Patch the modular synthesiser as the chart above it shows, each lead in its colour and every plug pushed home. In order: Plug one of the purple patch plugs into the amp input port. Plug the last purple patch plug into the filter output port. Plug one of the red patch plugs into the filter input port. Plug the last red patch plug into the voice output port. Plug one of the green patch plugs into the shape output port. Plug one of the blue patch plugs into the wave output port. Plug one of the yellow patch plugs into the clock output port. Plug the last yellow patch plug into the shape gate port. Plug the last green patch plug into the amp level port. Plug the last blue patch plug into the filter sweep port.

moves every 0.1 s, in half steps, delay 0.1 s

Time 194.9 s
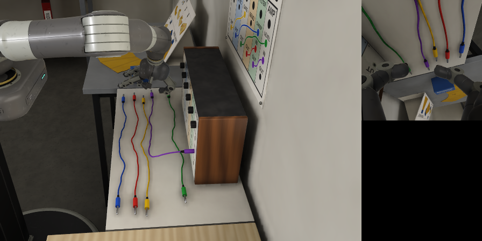C534 R476682581489592539402484510042t500466658i530624657m500532660r470623658e462583468

R483520597500464502500
R495530558502478500500
R505536518
R506524498
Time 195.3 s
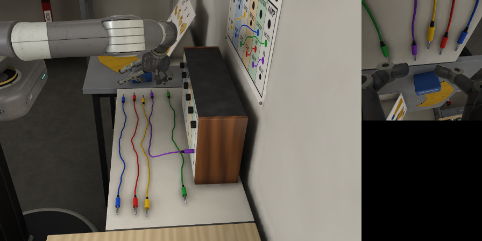C534 R473688598479591535402482487042t500466658i530624657m500532660r470623658e465591484

R504508498
R502500500500500500500
hold
hold
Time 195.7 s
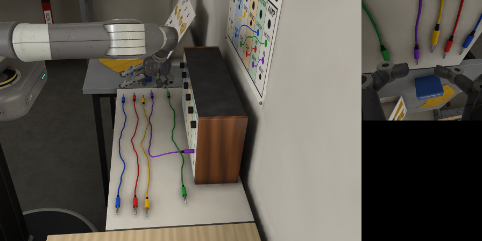C534 R474690598479591535402482487042t500466658i530624657m500532660r470623658e465592484

hold
hold
R500510502t500506500m500495500
R500522502
R500526504500500498500m500494500
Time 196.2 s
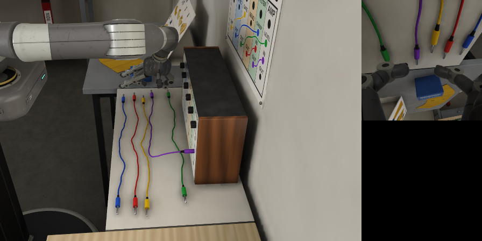C534 R474691598479591535402482487038t500468658i530624657m500530661r470623658e466593484

R500526504t500504500m500494500
R498526502m500495500
R500526502t500503500m500494500
R502524502t500503499m500494499
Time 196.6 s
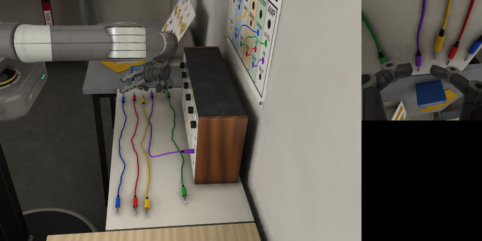C534 R474697599479591535402483487027t500473659i530624657m500523660r470623658e466596486

R500526500t500504499m500494499e500522498
R500526500m500495500
R500522500t500504500m500495500
R500514500t500504500m500495500
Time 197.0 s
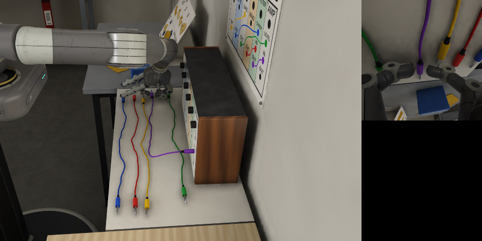C534 R474703599480591535402483487017t500476658i530624657m500517660r470623658e466600487

Rt500504500m500495500
Rt500505500m500495500
Rt500505500m500500501
Rt500505500m500501500
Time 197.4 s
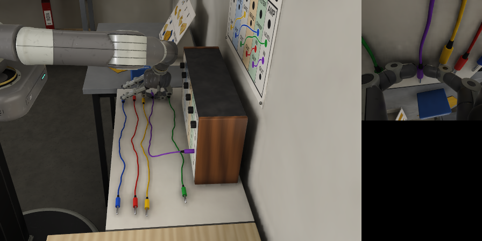C534 R474704599480591535402483487007t500481658i530624657m500511660r470623658e466601487

Rt500500499m500499499
Rt500504497i500497503m500489494r500499501
Rt500509494i500493506m500481489r500496504
Rt500514491m500476484r500492507
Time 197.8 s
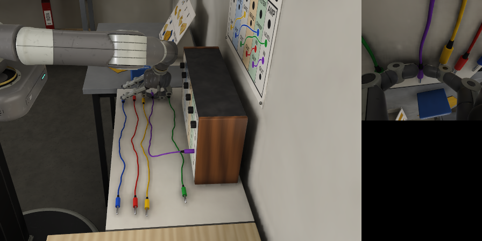C534 R474704599480591535402483487006t500482658i530624658m500511660r470623659e466601487

Ri500492506m500477485r500491507
Rt500515491i500492506m500476485r500492506
Ri500492506r500492506
Rt500516490i500492505r500492505
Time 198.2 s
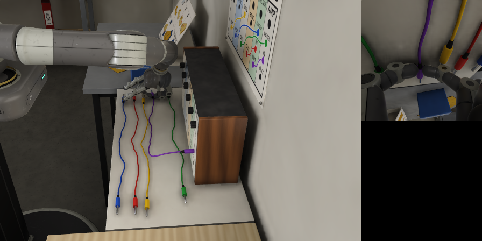C534 R474704599480591535402483487006t500482659i530615665m500511660r470613666e466601487

Ri500492505r500493504
R498494500i500492505r500497502
R498472500i500492505r500495503
R500450492502504498500i500492505r500494503
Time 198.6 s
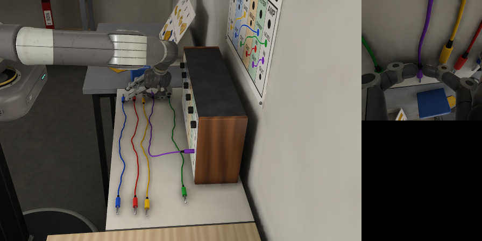C534 R474703599479591535402483487005t500482659i530606671m500510661r470607671e466599487

R504440466500514498500i500493504r500497502
R509444436500528498500r500497501e490450425
R513462409500542498500e481452399
R514480389500552498500
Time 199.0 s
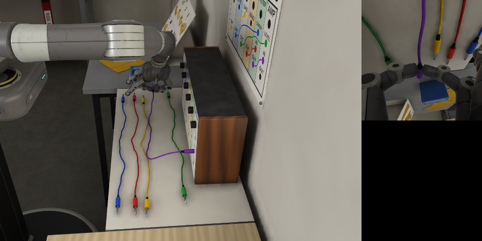C534 R476691589487592538401485503005t500482659i530599675m500510661r470601674e463588471

R512488384500554498500i500499500r500497501
R512488384500554498500r500496502e457444408
R514488385498554498500e452450413
R514488385498554498500i500497501r500497501e450454423
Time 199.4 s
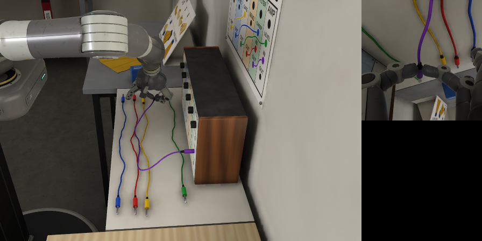C534 R479688563506592540411487543005t500482659i530597675m500510661r470597675e454575449

R514488387498554498500e448458429
R514488385496554500500e445466433
R514488385496554500500e443472437
R514488387496554498500e443476441
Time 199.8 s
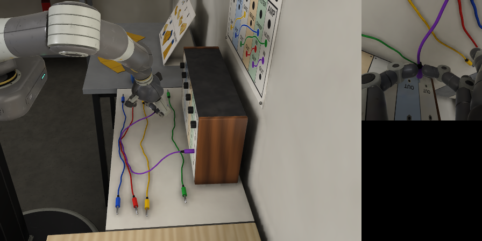C534 R482685537522592532436489576005t500482659i530595676m500510661r470595676e441567434

R514488385496554498500e443478445
R516490387496554500500e446482451
R518494391496552500500e452488459
R523508405496546500500e468500470
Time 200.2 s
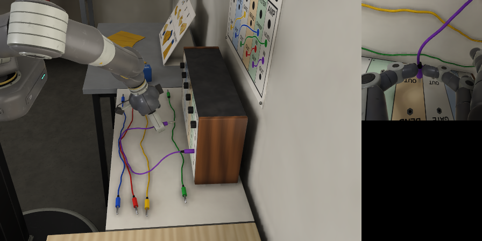C534 R486682511534592519473491596005t500482659i530595676m500510661r470595676e428564422

R529536441496528500500e503526490
R535558476496514500500
R532558496
R522544501
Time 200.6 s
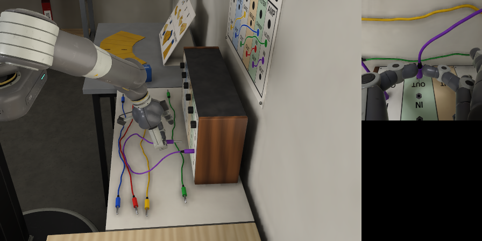C534 R493691500537593510492493599005t500482659i530595676m500510661r470595676e431571421

R508520502
R502504500
hold
hold
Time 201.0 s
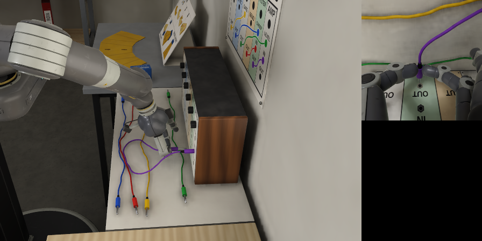C534 R495695500537592509492493599005t500482659i530595676m500510661r470595676e433573422

R510498505
R520496507502502500500
R522496507
R518498503
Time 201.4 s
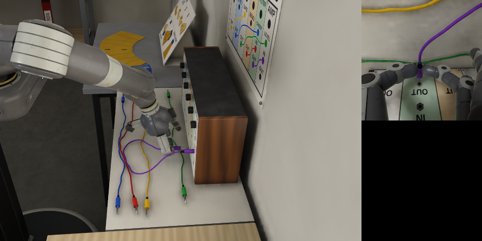C534 R498695501537592510493492599005t500482659i530595676m500510661r470595676e434573423

R516498501
R514500501500498500500t500517489m500475483
R518500501500494498500
R518500503500492498500e504506502
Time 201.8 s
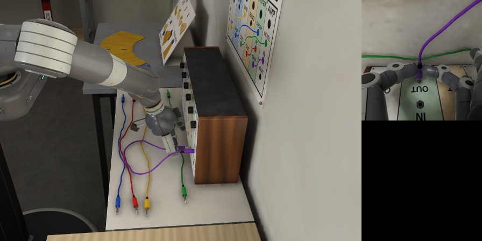C534 R501695501537592510491492599005t500482659i530595676m500510661r470595676e435574424

R516498503e502506500
hold
hold
hold
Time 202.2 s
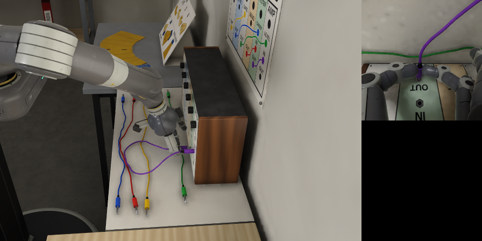C534 R503694501537592511490492599005t500482659i530595676m500510661r470595676e436574424

R502500500t500517490
R500500500t500513492i500508496m500482488r500508496
Rt500505496i500517491m500496495r500517491
R498500500t500500498i500522487m500505498r500525485
R490504499500496500500t500499499i500519487m500507499r500517489
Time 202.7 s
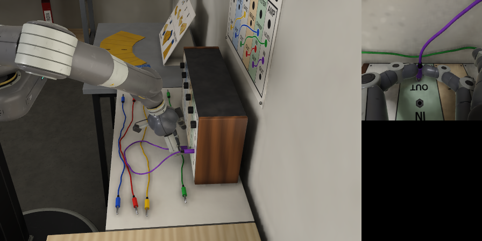C534 R503694501537592511489493599006t500482659i530606671m500511661r470606671e435574424

R482508497i500515489m500507500r500514489
R486506495i500509492m500504501
R494502498500498500500t500499500m500501500
Rt500499500
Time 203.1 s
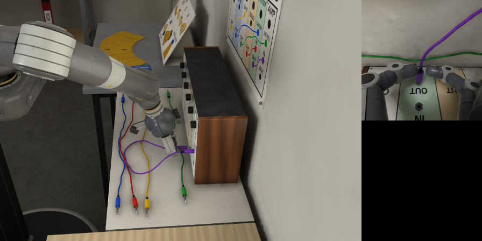C534 R500696501537592512487493599013t500481658i530623658m500518660r470623658e434574423

hold
Rt500504500m500496500
Rt500505500m500495500
Rm500495500
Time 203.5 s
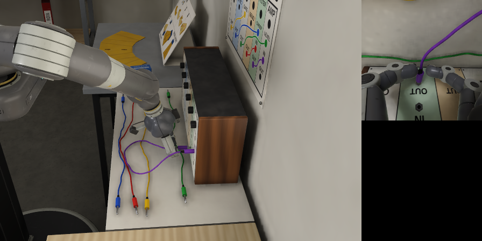C534 R500696501537592512487493599008t500483658i530624657m500515660r470624657e434574423

Rt500504500m500495500
Rt500503500m500495500
Rt500503500m500495500
Rt500501499i500500501m500497498
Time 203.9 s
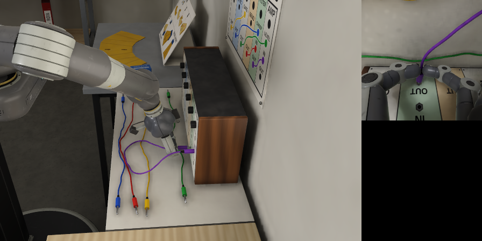C534 R500696501537592512487493599001t500486658i530624657m500511661r470624657e434574423

R508502500t500507496i500498503m500489493r500495504
R514502501t500512493i500493506m500481488r500493506
R520500501500500500500t500514492m500479487r500492506
R524498501i500489508r500492506
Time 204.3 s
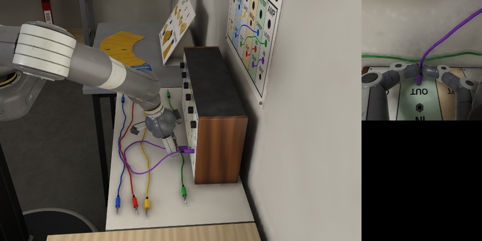C534 R501696501537592512487492599000t500486658i530616664m500510660r470618662e435575423

R528498501498500500500i500494505r500492506
R530498502i500497502r500492505
R522500501500500500500t500513491r500492505
Ri500499500r500492505
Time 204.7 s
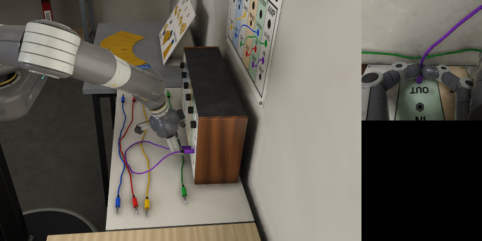C534 R504696501536593511488493599000t500487658i530609670m500510660r470608669e437574425

Ri500496502r500492505
Ri500495503r500492505
Ri500495503r500493503
R510498501t500505495i500502499m500489492r500503498
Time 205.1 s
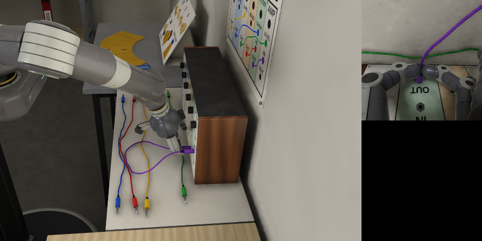C534 R504696501536593511488493599000t500487658i530604672m500510660r470599674e437574425

R506498498t500491499i500513491m500507498r500516490
R502498498t500482500i500519486m500521500r500517490
R496494498t500479502i500517487m500523502r500516489
R486488497t500479502r500513490e489494489
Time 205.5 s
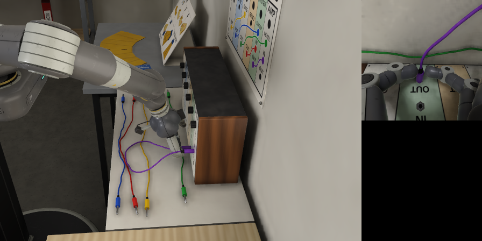C534 R504696501536592512487493599027t500475658i530620661m500525659r470615665e436574425

R478478495t500483501m500507500
R468460492t500486501m500502500
R463442486498504498500t500490500
R455430474498510498500t500494499
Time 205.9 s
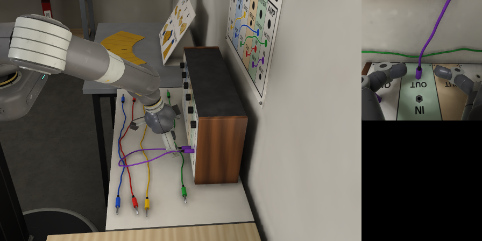C534 R498688500537592512488493599049t500459659i530625657m500532660r470624657e431567422

R448434455498520500500t500501499e433440474
R444458427500534502500t500507500e426460466
R445486405500546502500t500508500e428478462
R447504393500552502500e432490464
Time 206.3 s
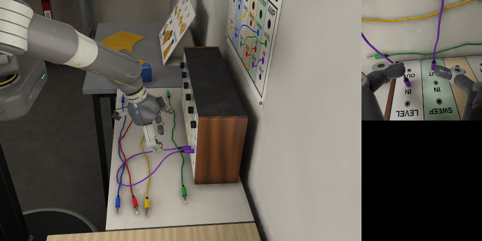C534 R486678484538592502512493599046t500462658i530625657m500532660r470624657e415558415

R447510393500552502500t500504500e434496467
R447512393498552500500e435498471
R449516397498550500500e439500475
R457524408498546502500e453510476
